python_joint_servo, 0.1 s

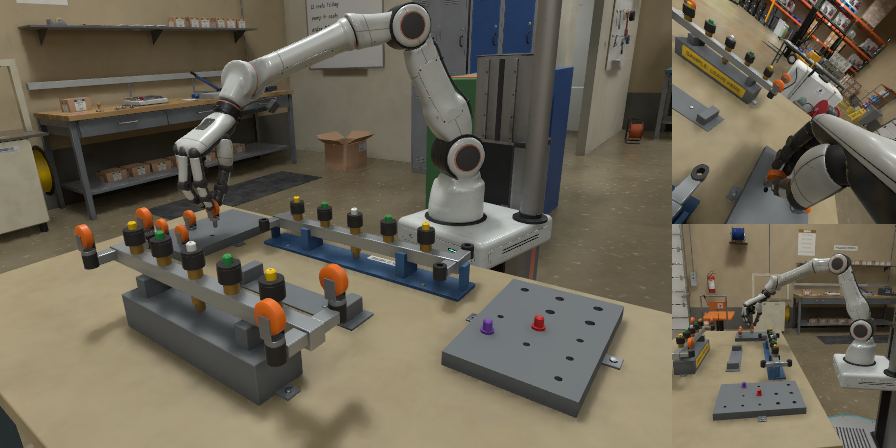R joints 26 18 92 25 49 -73, 697 -181 112, 7 2 -100, 97 22 7, 10, tips 20 48 177, 34 78 179, 9 81 178, -14 58 82, -31 59 74. Torso joints 403. Base. Camera 1085 815 402, -56 -76 -33, -79 61 -5
arm.servo_j([0.445, 0.320, 1.600, 0.428, 0.861, -1.282])
arm.gripper.move(0.010)
arm.move_thumb(0.020, 0.048, 0.177)
arm.move_index(0.034, 0.078, 0.179)
arm.move_middle(0.009, 0.081, 0.178)
arm.move_ring(-0.014, 0.058, 0.082)
arm.move_little(-0.031, 0.059, 0.074)
torso.move(0.403)
base.move(0.000, 0.000, 0.000)

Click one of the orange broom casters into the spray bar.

arm.servo_j([0.382, 0.227, 1.675, 0.387, 0.838, -1.187])
arm.gripper.move(0.000)
arm.move_thumb(0.023, 0.064, 0.172)
arm.move_index(0.032, 0.070, 0.176)
arm.move_middle(0.008, 0.074, 0.175)
arm.move_ring(-0.015, 0.060, 0.081)
arm.move_little(-0.030, 0.059, 0.073)
